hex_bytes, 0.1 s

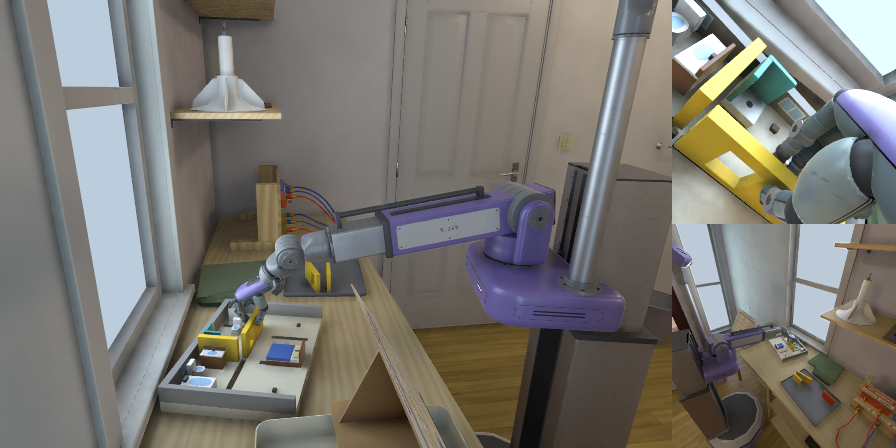R -212 580 974, 4 99 13, -100 3 9, 10, tips 15 34 122, 24 59 122, 7 59 123, -8 29 71, -17 31 64. Base. Camera 1471, 0 30 95, 100 -1 0

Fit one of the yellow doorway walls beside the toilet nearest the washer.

7F97FF81A800800800FFF800800800800800800800800800800800800800800800800800800
